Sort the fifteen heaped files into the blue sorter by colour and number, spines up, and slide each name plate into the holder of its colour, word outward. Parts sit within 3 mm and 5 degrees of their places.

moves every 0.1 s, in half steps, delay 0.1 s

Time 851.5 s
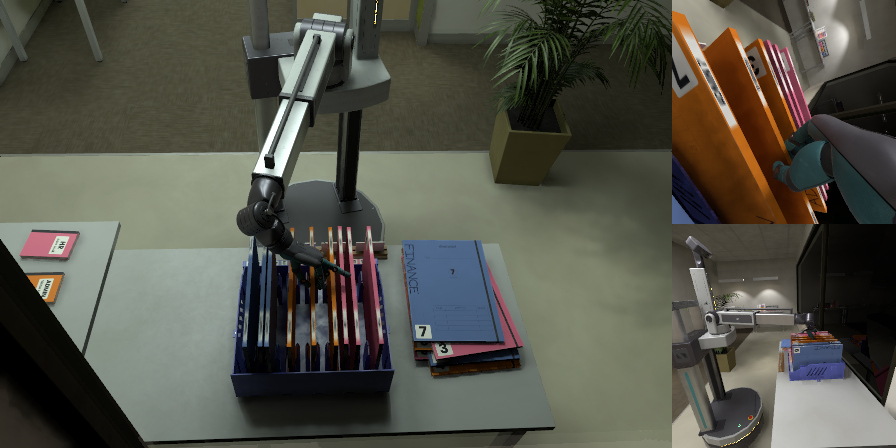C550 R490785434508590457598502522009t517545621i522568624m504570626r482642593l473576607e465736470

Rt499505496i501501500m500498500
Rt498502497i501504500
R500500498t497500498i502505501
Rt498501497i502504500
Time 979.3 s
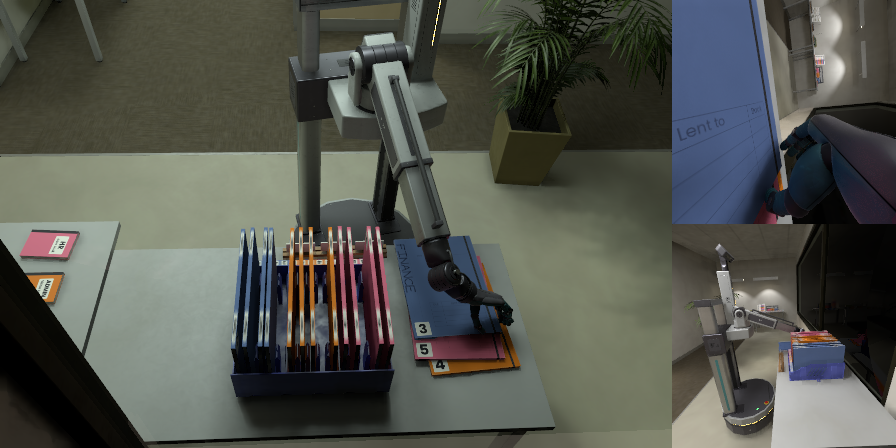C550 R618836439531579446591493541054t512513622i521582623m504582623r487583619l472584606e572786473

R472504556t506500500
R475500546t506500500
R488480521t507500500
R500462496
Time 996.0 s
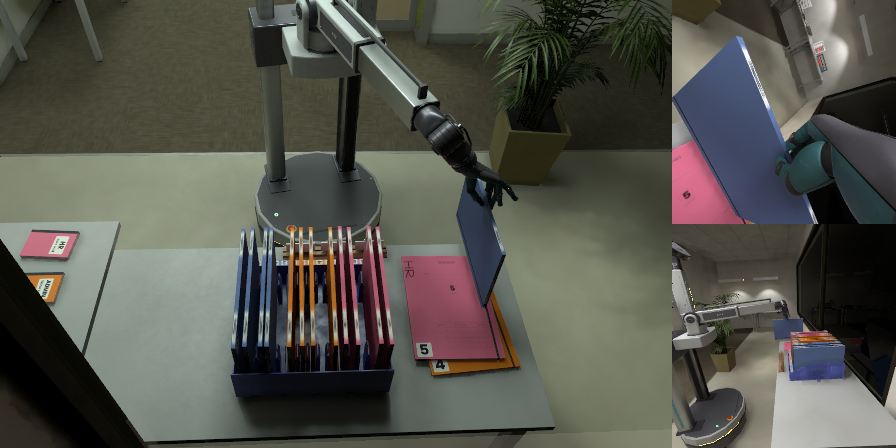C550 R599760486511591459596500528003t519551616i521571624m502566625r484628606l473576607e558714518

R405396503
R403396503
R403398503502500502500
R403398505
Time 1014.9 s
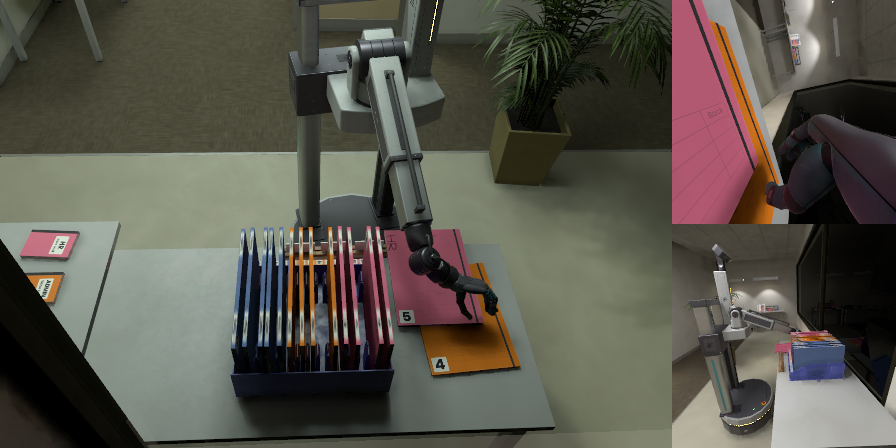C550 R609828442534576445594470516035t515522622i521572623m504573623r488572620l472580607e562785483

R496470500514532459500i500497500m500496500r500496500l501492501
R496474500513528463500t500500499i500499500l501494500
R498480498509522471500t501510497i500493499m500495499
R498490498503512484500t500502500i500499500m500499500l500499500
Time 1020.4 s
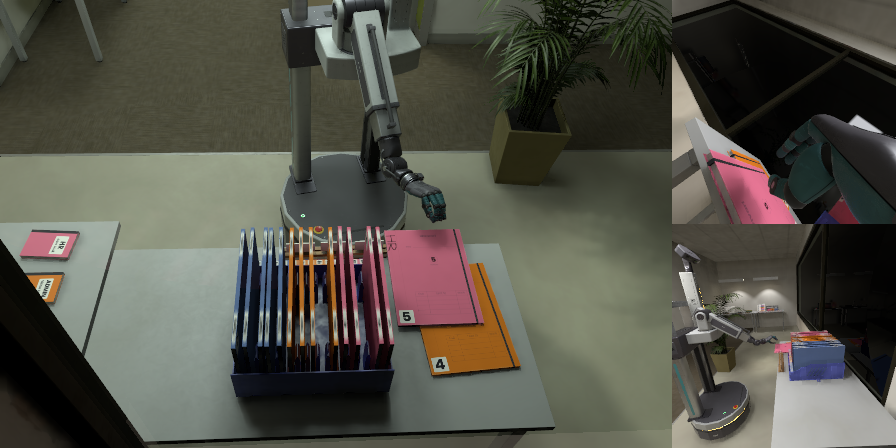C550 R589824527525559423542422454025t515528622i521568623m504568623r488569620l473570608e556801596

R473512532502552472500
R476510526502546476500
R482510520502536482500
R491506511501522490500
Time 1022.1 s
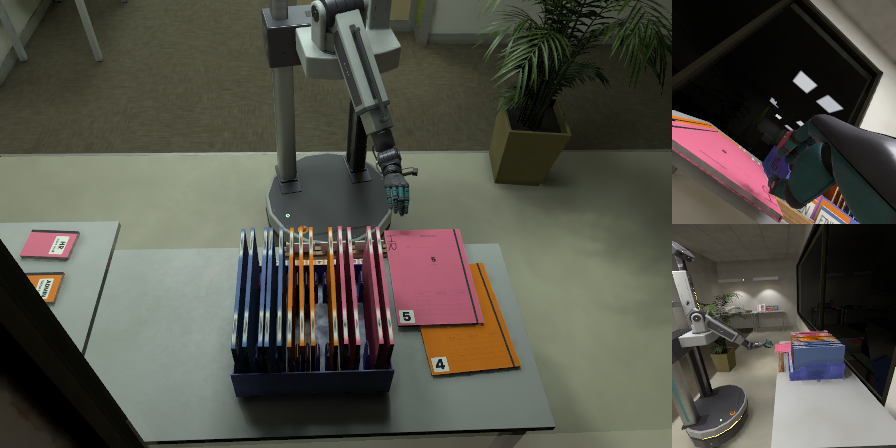C550 R561827534505556417503417444025t515528622i521568623m504568623r488569620l473570608e545805606

hold
hold
hold
hold
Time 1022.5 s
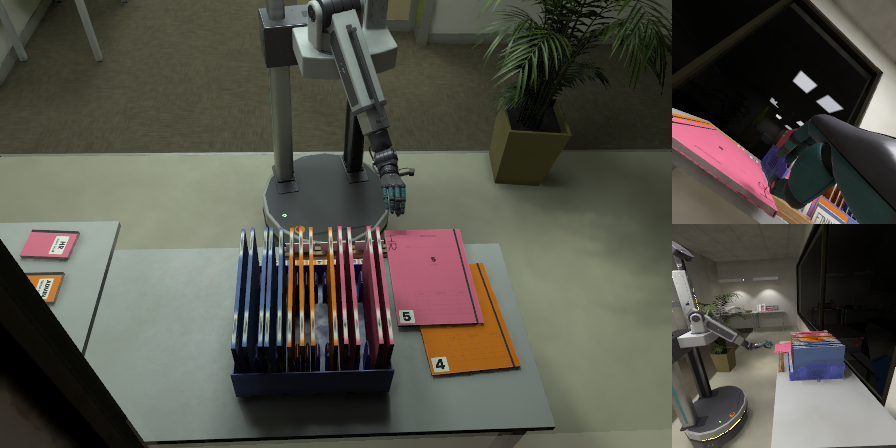C550 R561827534505556417503417444025t515528622i521568623m504568623r488569620l473570608e545805606

hold
hold
hold
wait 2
R499534494
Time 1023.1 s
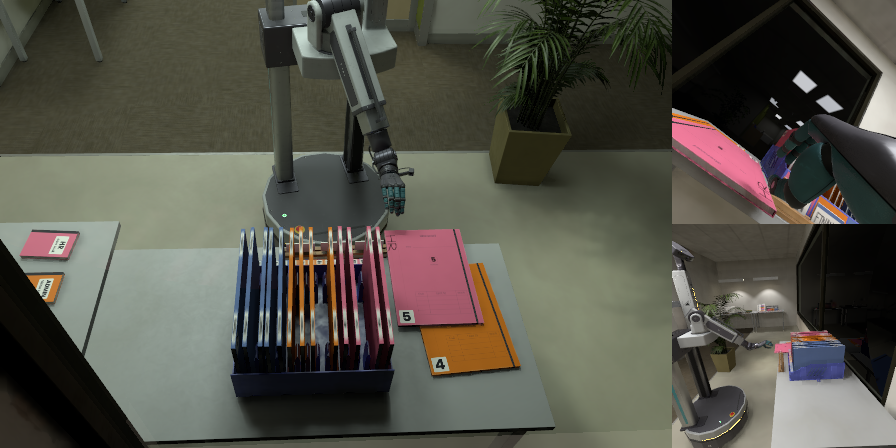C550 R560827534505556417503417444025t515528622i521568623m504568623r488569620l473570608e545805606

R501564486
R503572472
R502560458
R503536444
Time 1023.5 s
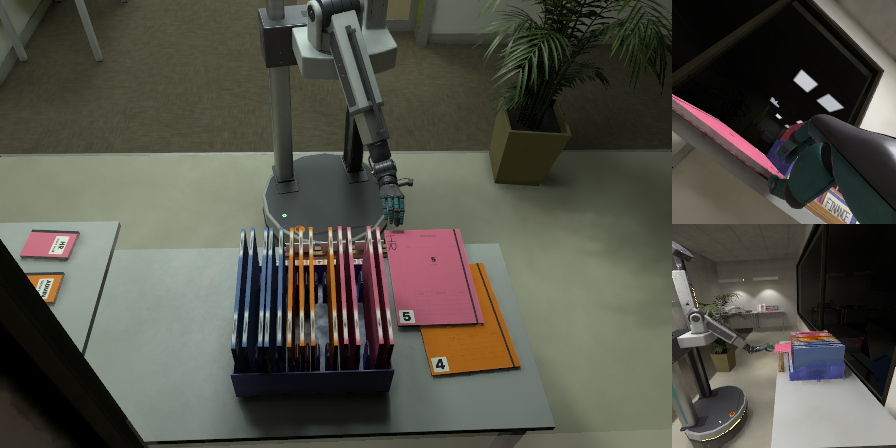C550 R561840529505556417503417444025t515528622i521568623m504568623r488569620l473570608e546817600

R504512438
R502500454
R500498474
hold
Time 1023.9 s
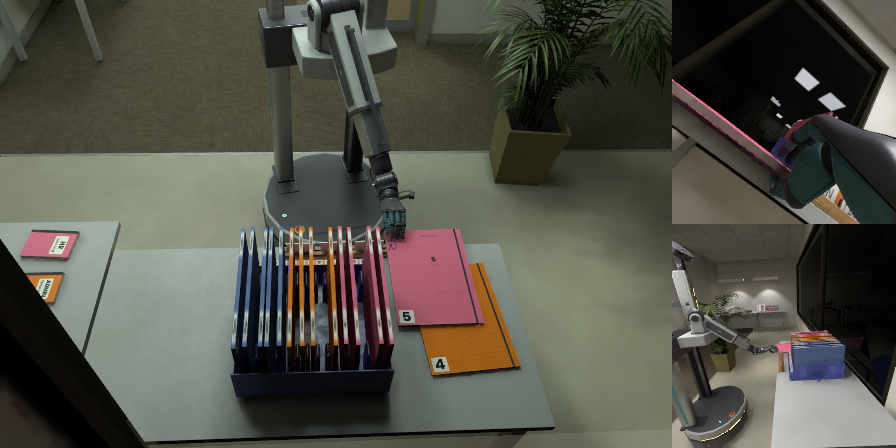C550 R562842520505556417503417444025t515528622i521568623m504568623r488569620l473570608e547819592

hold
hold
Rt502517498i501495500m500494501r499494500l501503500
Rt503520496i500489498m500492499
Rt503521495i500488498m500491498r500494500l500503500
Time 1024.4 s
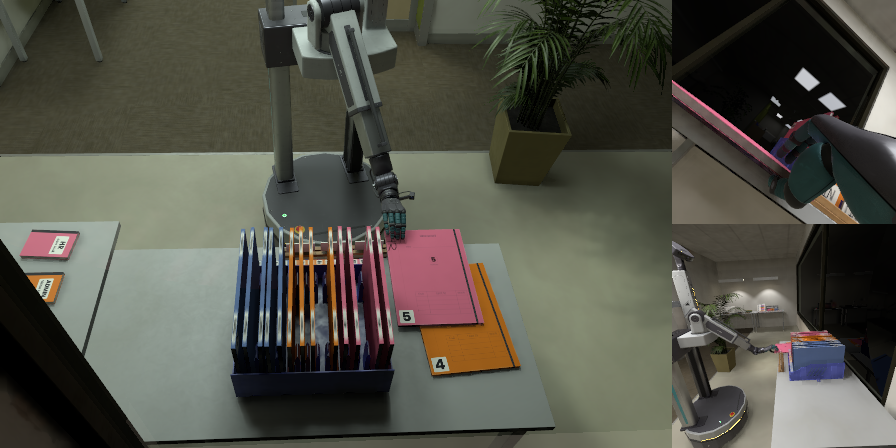C550 R561842519505556417503417444017t516533622i522566623m504565623r487566620l473572608e547819592

Rt503524490i499488497m500488495r501494499l499504500
Rt503525490i500488497r501494499
Rt503524490r501493499
Rr500493499
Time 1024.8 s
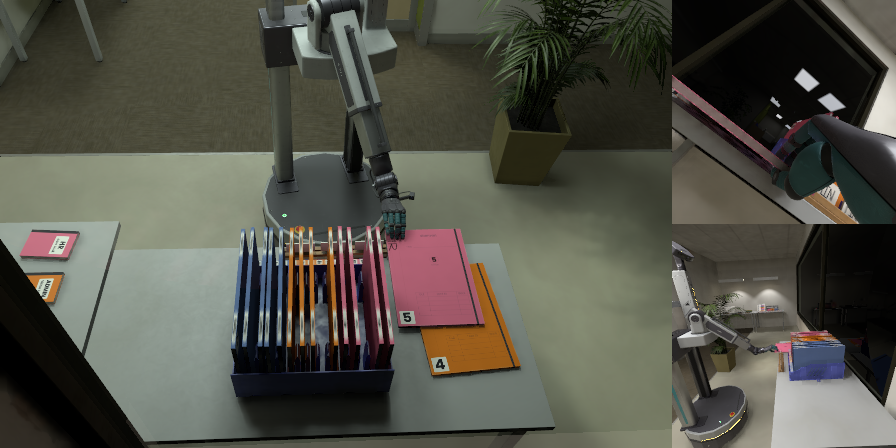C550 R562841520505555417504417445010t517539622i522563623m503564623r487562620l472576608e547819592

R498500498502500500500r500492499
Rm501490496r500490497
hold
hold
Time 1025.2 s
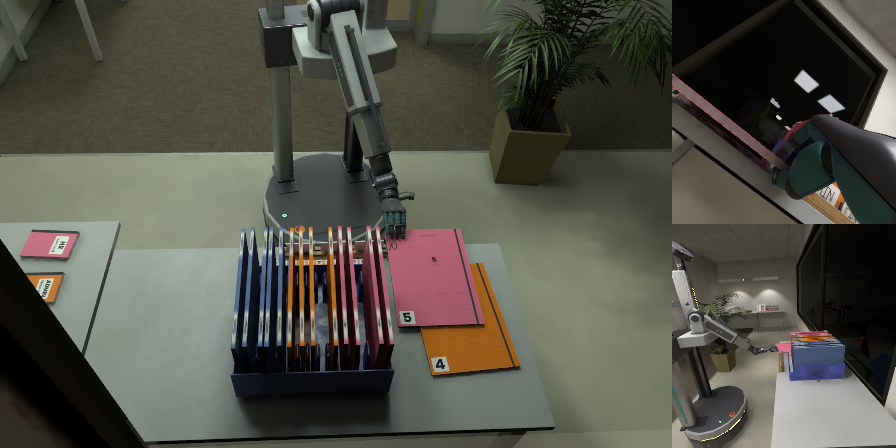C550 R561841520505555417504416445010t517538622i523563623m503563623r486561621l472576607e547819592

hold
hold
R498502496
hold
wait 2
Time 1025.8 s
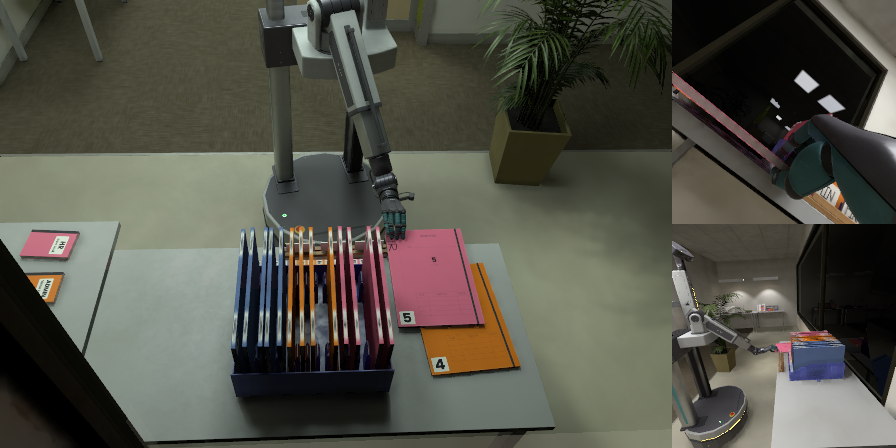C550 R561841519505555416504416445010t517538622i523563623m503563623r486561621l472576607e547820591

R500474498499498514500
R504448498493494530500
R508434501484486539500
R510434501478478540500r502501499
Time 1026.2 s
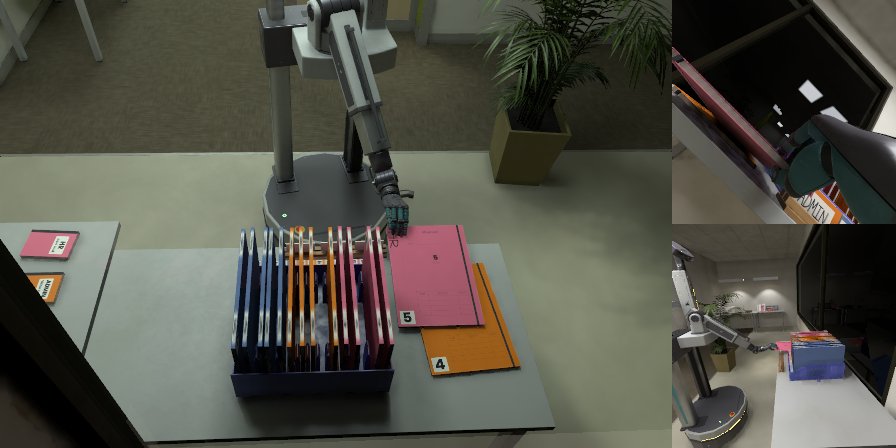C550 R562833519500550413522415451006t519540622i523563623m504559621r487555619l472576608e545813592

R512436501474470540500t500521490m500496498r502505500
R514440501475464538500t498519491i499486496m500497499
R518444502477460536500r500502501
R520444502481456532500t497517492
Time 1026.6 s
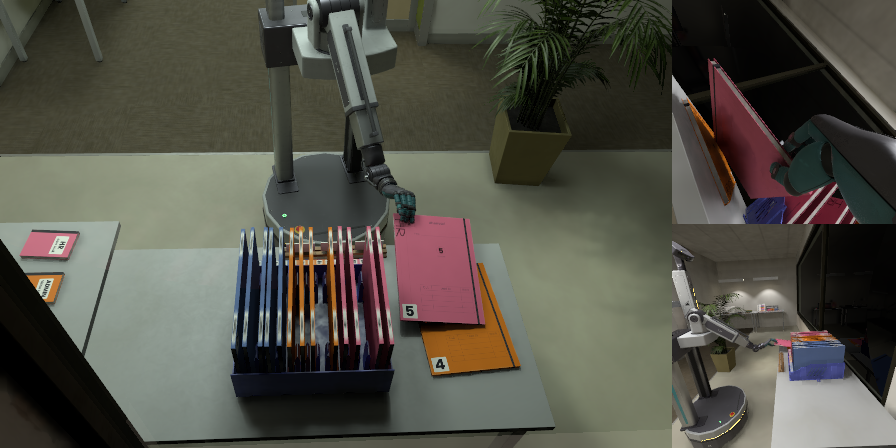C550 R565821519507536407551419472004t521542621i523564623m503558621r489559619l472576607e539808590

R524446500487452533500r499499500
R528448499493450534500
R534448499501450534500
R540448500509452535500
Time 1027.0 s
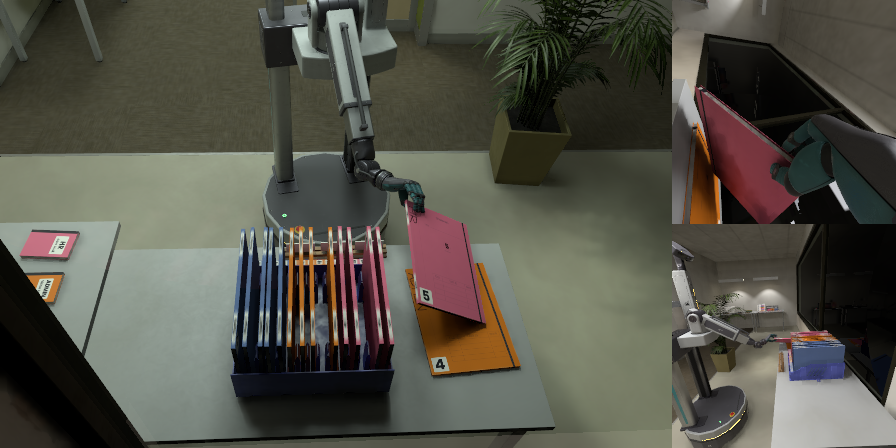C550 R573808520532535412576436502004t520542621i523563623m503559621r488558619l472576607e529792581

R546448498519460538500
R551450497524468542500
R558450497528474545500
R566454498532480547500
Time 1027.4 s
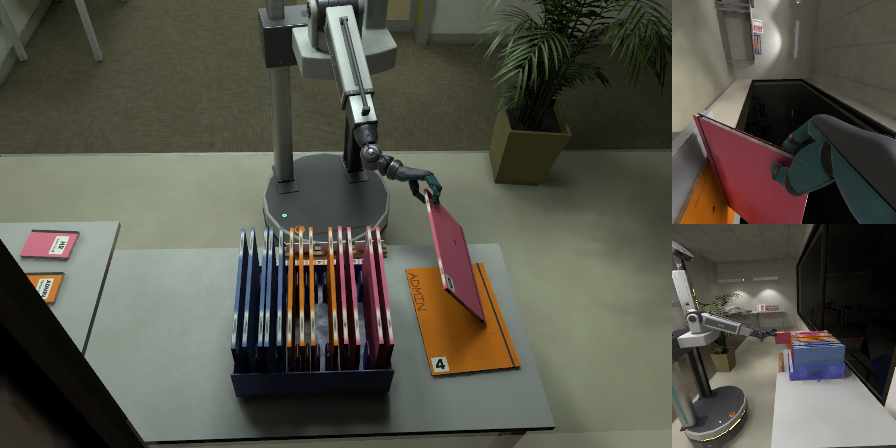C550 R584799520538558428590459514004t519542621i524563623m503560622r488558619l472576607e534769572

R572458498532488547500
R581462497530492549500
R591468498528496551500
R597474499523498552500
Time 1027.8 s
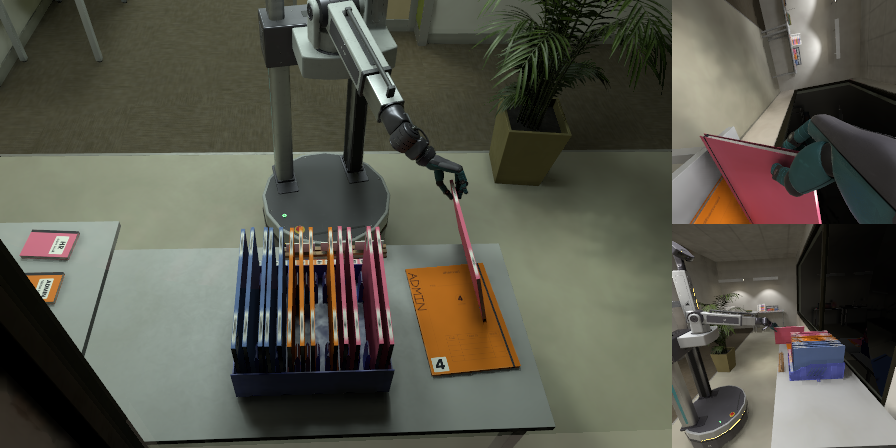C550 R601792520517582446598490515004t519542621i524563623m503560622r488559619l472576607e556747562

R588484500516500548500
R572492500509502537500
R542496500502502520500
hold
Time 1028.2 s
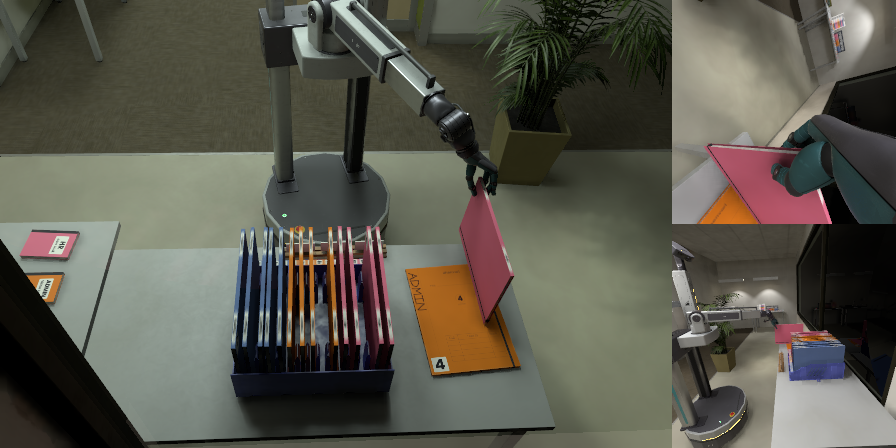C550 R615790520493587452598516515004t518542621i524563623m503560622r488559619l472576607e579738558

R498498500500500500500
hold
Rt499513494i499490497m500496498r500499500
Rt500505498i500497499m500499499
Rt500499500i500501500m500501500r500501500
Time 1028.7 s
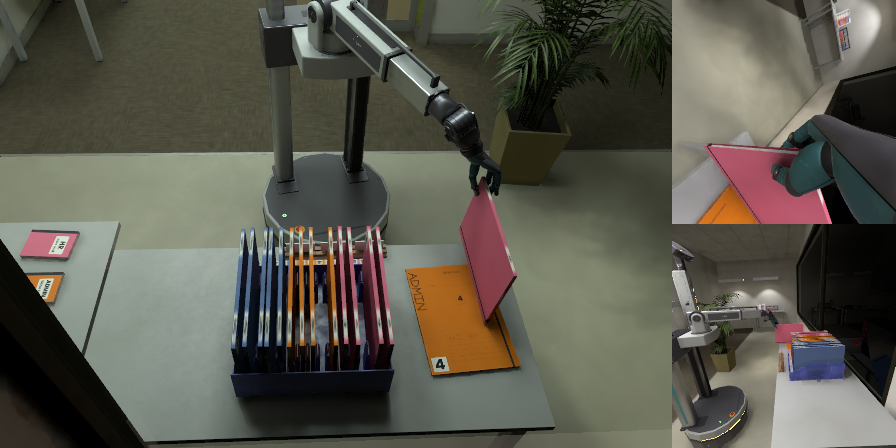C550 R615790520493587452598516515005t518542621i524563623m503560622r488559619l472576607e579738558

Rl500501500
Rt500499500i500501500m500501500r500502500l500502500
Rm500501500r500502500
Rt500497500i500503500m500503500r500504500l500504499
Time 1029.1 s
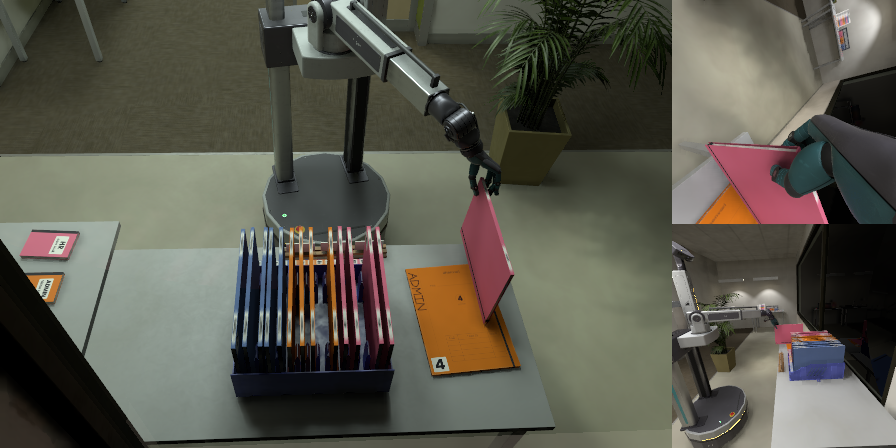C550 R615790521493587452598516515009t519540622i524565623m503562622r488561619l472577607e579738558

Ri500503500m500503500l500503499
Rm500502500r500503500l500501500
Rt498494500i499501500r500502500l500498500
R497500494t497494500i498500500m501500501
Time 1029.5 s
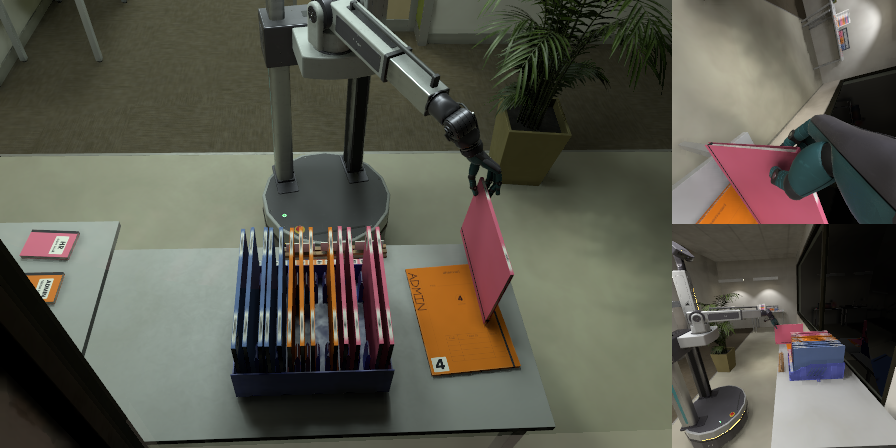C550 R616790521493587452598516515014t518537622i524568623m503565622r488564619l472580607e579738558

R493496465502498496500t497494500i498499500l500497501
R492490433505496492500l500497501
R490486409505496490500i499498500l501497501
R487484398505496488500i499498500l501497500
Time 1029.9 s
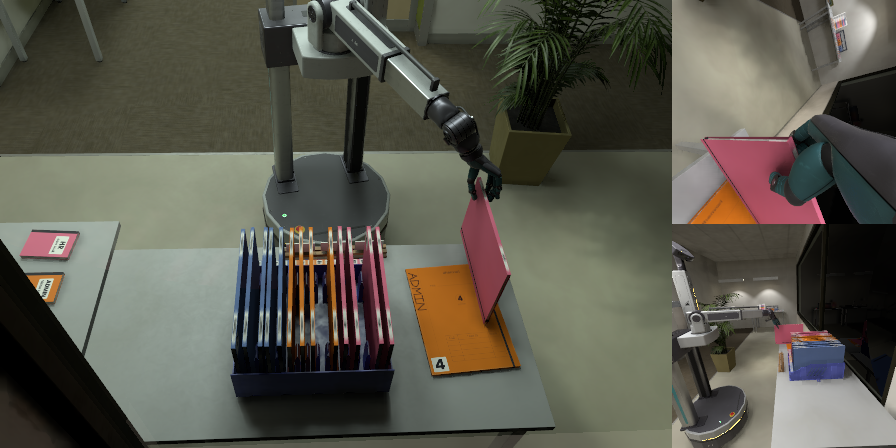C550 R615789512497589454598513517020t516531622i522567623m504565623r488565619l472576607e577737545

R487482396505496488500l500497500
R487482396505496488500l500497500
R488486409505498488500i500499500
R489488423505498490500l500497500
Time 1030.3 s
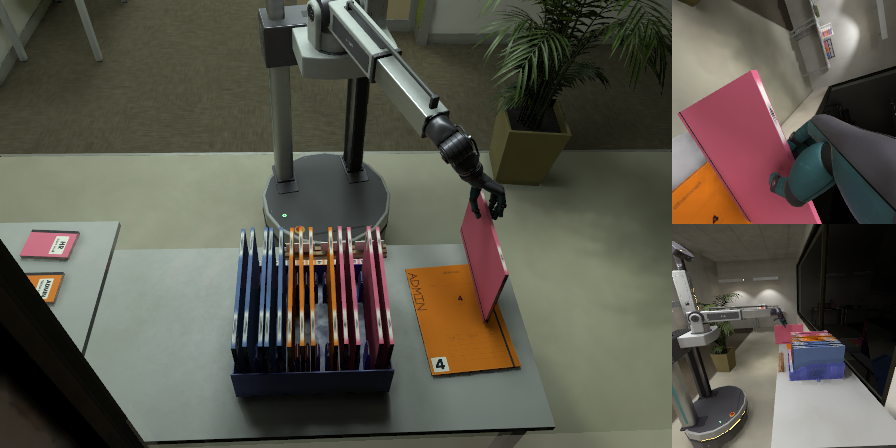C550 R613785490505590457598504520020t515530622i521565623m504565623r488565619l472573608e573736523

R494492455l500497500
Rl500497500
R498500500l500497500
hold
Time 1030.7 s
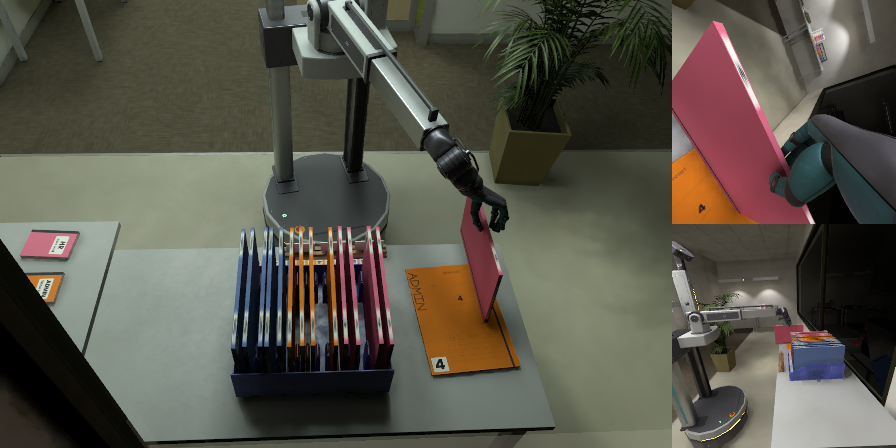C550 R612784483508591459598500521020t515530622i521565623m504565623r488565619l472569608e571735517

hold
hold
R498498500
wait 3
Rt502517497i500493499m500495500r500511500l501505500
Rt504527491r501517502
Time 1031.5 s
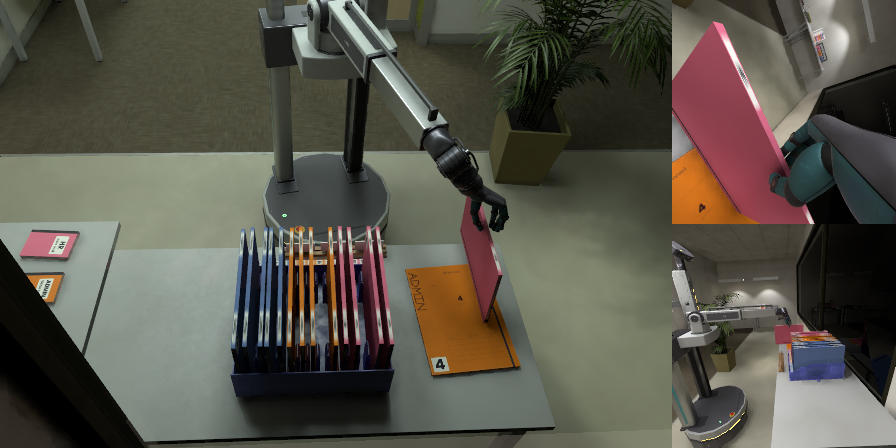C550 R612784483508591459598501521019t515530622i521565623m504565623r488565619l472568608e571735517

Rt504525491i500493499m500496500r501517502
Rt505526486i500491498r500517500l500504500
Rt507533477m500497499r498518499
Rt507534475i500488497m500495498r498517498l499503500
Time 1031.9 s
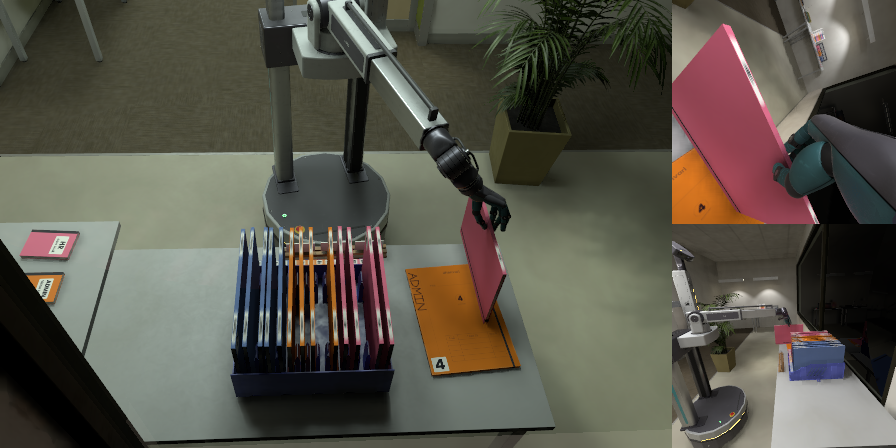C550 R612784483508591459598501521004t518544619i522565623m504563624r488587621l473574608e571735517

Rm501492497r498517496
Rt505529478i499483497m501487495r498517495
Ri498482496m501486494r498517494
Rr498516492
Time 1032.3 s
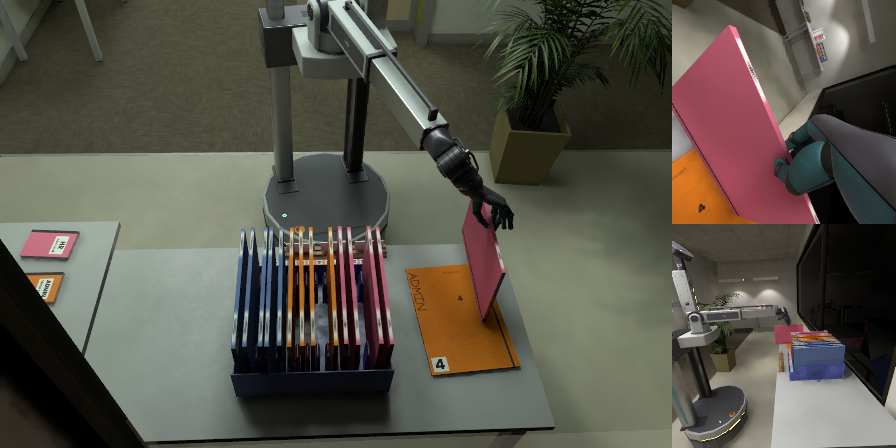C550 R612784483508591459598500521003t519548618i523569624m504564624r485609616l472576608e571735517

Rt504528479r499516491
hold
R498494502
R492468501
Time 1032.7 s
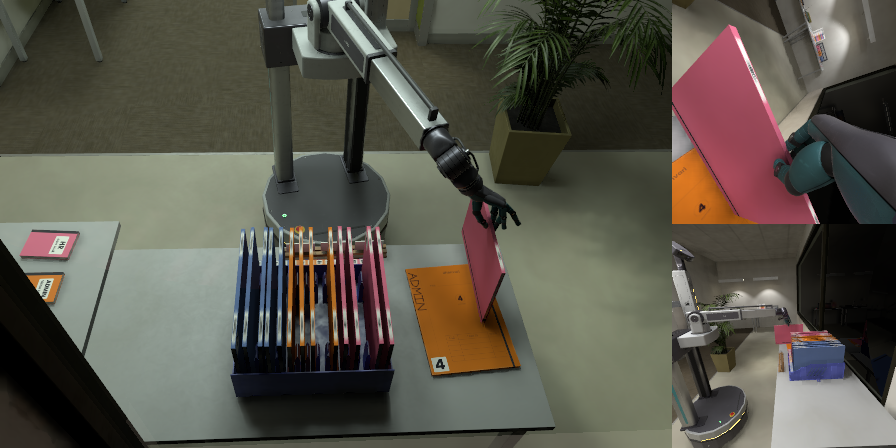C550 R612784483508591459598501521003t519548618i522568624m504564624r484627607l472576608e571735517

R480434500
R450406500
R422394499500498500500
R406388498
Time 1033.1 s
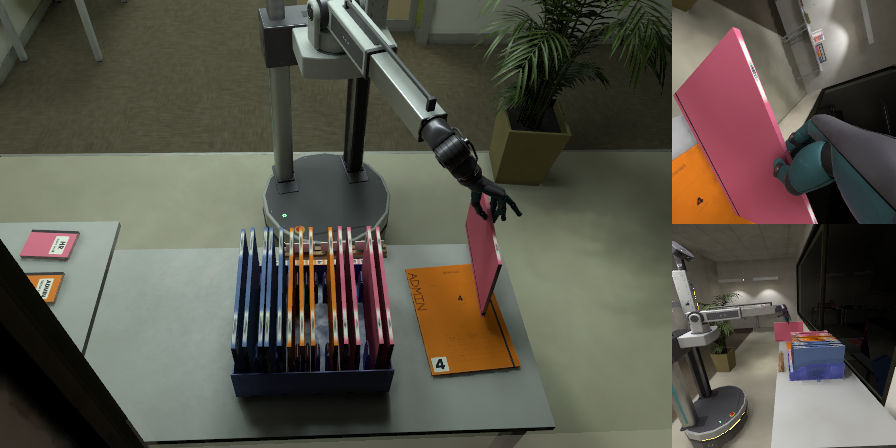C550 R605770483508591458598501521003t520548618i522568624m504563624r484628607l472576608e563721518

R406390500
R406392500500498502500
R404392497
R404390497502498502500
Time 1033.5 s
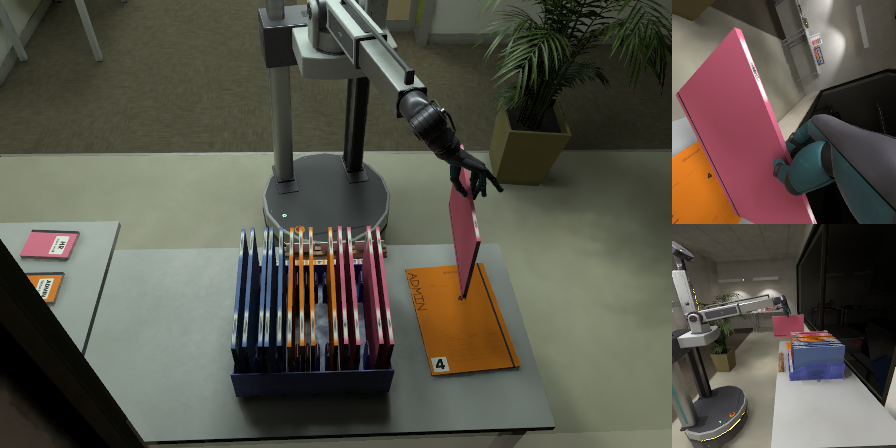C550 R586748483508590458597502523003t520548618i522568624m504563624r484628607l472576608e547701518

R404392497
R398400497502500502500
R390412498500500504500
R378432499500498504500
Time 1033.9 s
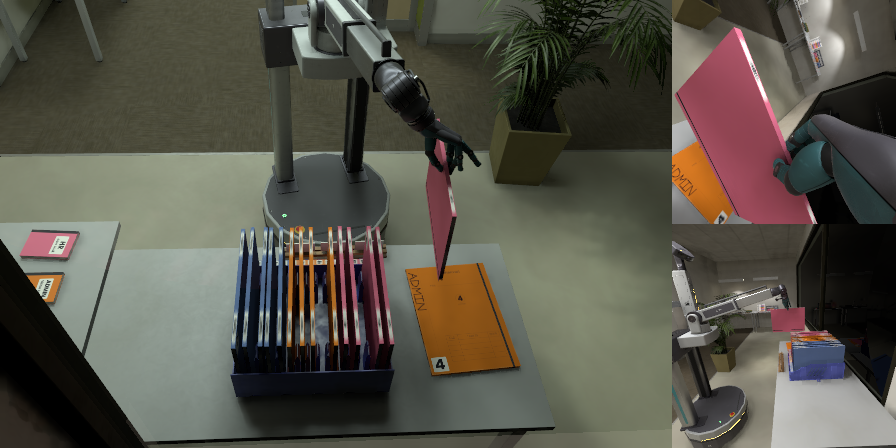C550 R565727483507591459597503523003t520548618i522568624m504563624r484628607l472576608e529683517

R368454498
R362476496502498502500
R362490496502498504500
R378498497
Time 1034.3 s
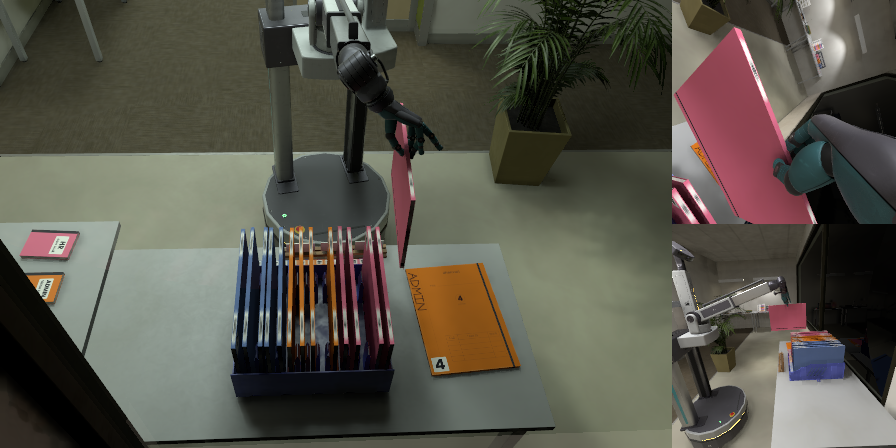C550 R538719483507591459597504525003t520548618i522568624m504563624r484628607l472576608e506677517

R404498497500498502500
R444500499
hold
hold
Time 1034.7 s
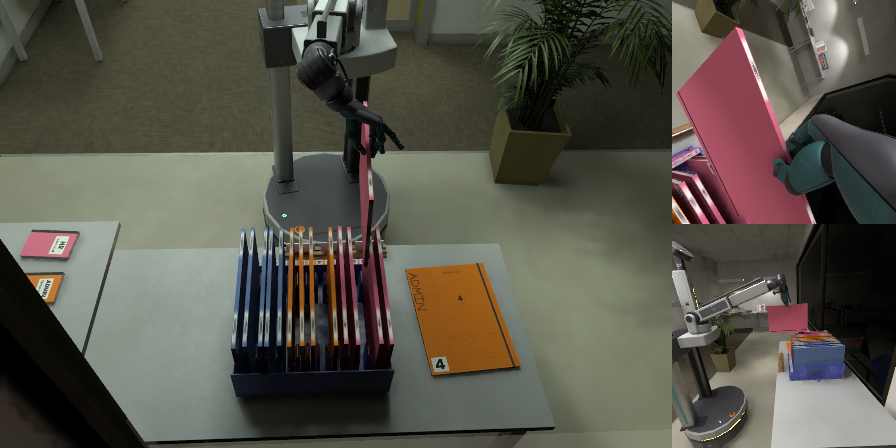C550 R522719483506591459596505526003t520548618i522568624m504563624r484628607l472576608e495677517

hold
B501499500
B507498500
B518496500
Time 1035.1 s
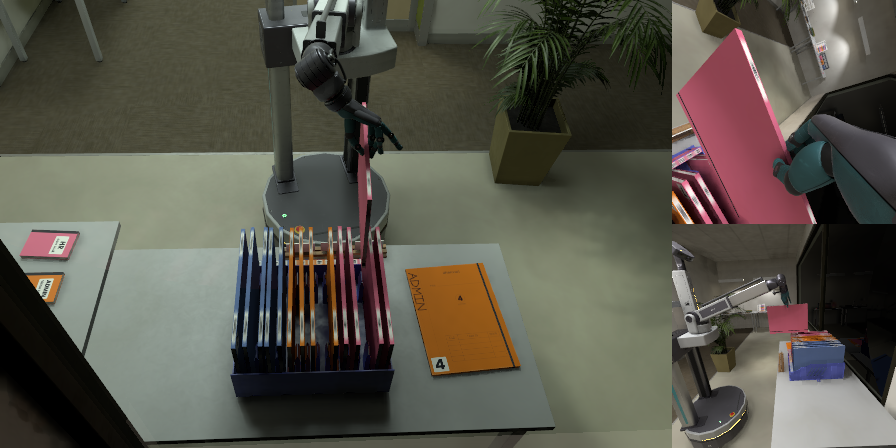C550 R522719483506591459596506526003t520548618i522568624m504563623r484628607l472576608e495677515

B531494500
R499502490502500500500 B542491500
B551489500
R498498498 B556488499
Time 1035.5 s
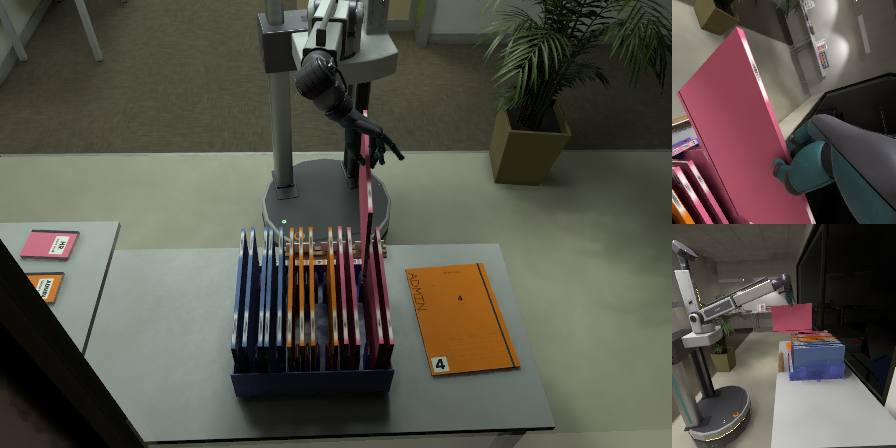C550 R522719468506591459596506526003t520548618i522569624m504563623r484628607l472576608e495677498

B557488499
B554488500
B549489500
B540492500
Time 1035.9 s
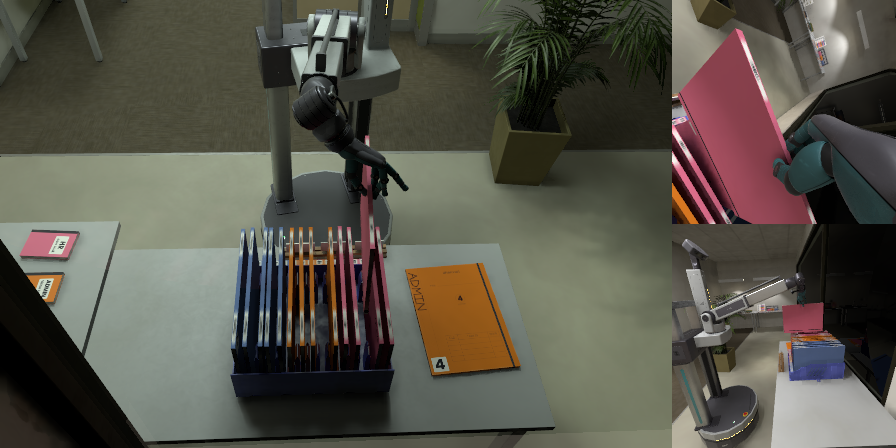C550 R522719444506591459596506526003t520548618i522568624m504563623r484628607l472576608e495677475

B530494500
B516497500
hold
hold
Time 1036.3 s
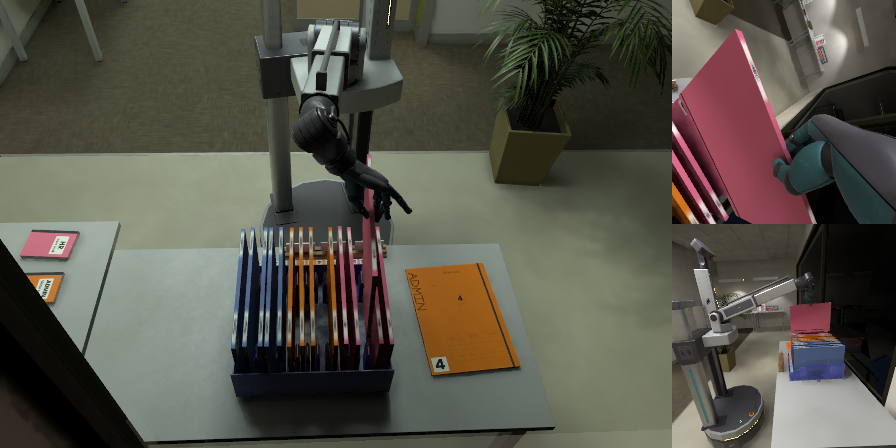C550 R522719433506591460596506526003t520548618i522569624m504563623r484628607l472576608e495677467

hold
hold
hold
hold
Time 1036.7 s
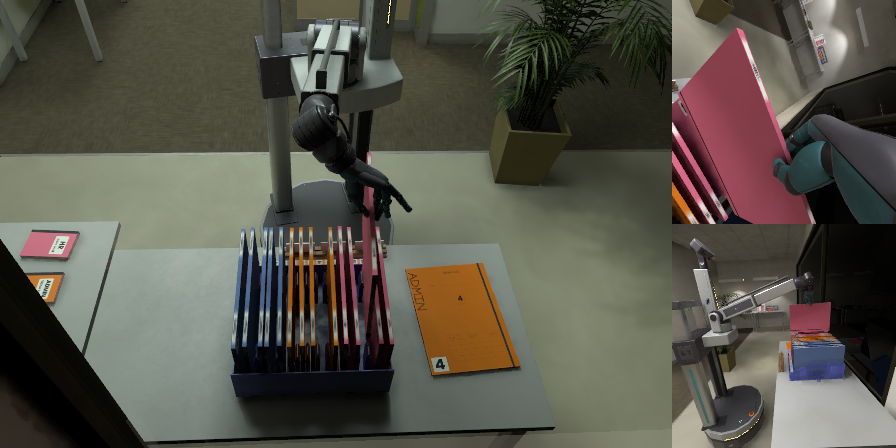C550 R522719434506591459596506526003t520548618i522568624m504563623r484628607l472576608e495677467

hold
hold
hold
hold
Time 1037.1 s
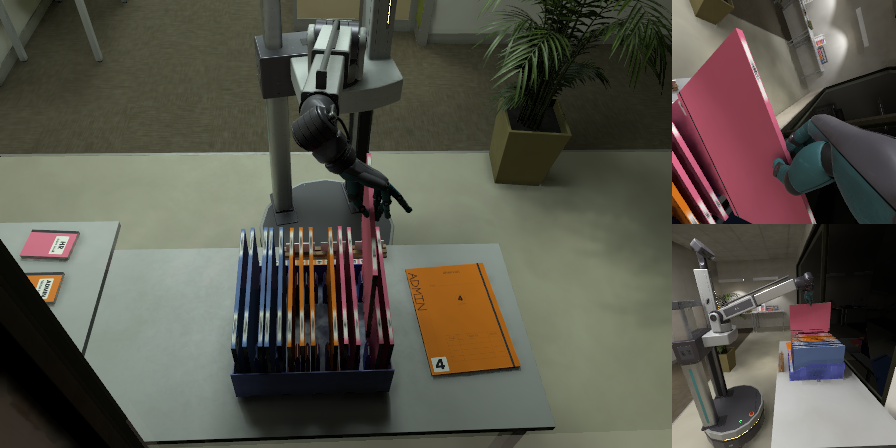C550 R522719434506591459596506526003t520548618i522568624m504563623r484628607l472576608e495677467

R501498508498496502500
R501498516496494502500
R502496520494492503500
R502496518494492503500
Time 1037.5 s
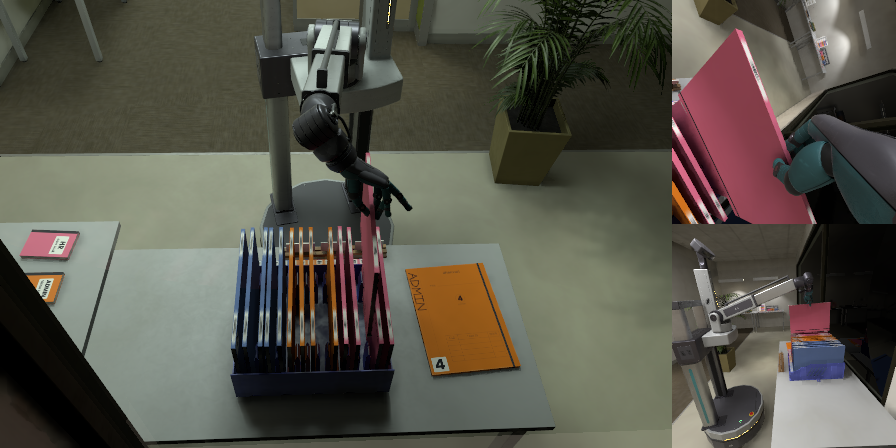C550 R522719436506590458596507529003t520548618i522568624m504563623r484628607l472576608e496677470

R501496512
R500498504
hold
R500504500
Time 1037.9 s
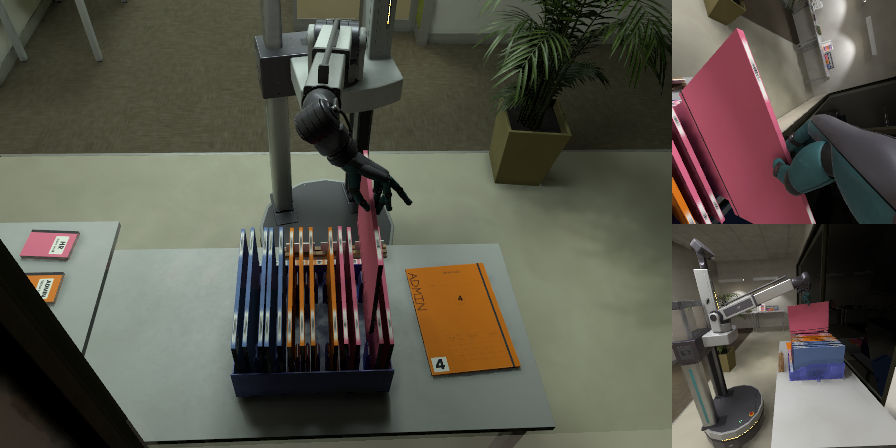C550 R523719438506589456595509531003t520548618i522568624m504563623r484628607l472576608e496677472

R500534500
R500568500
R498592502
R498600502
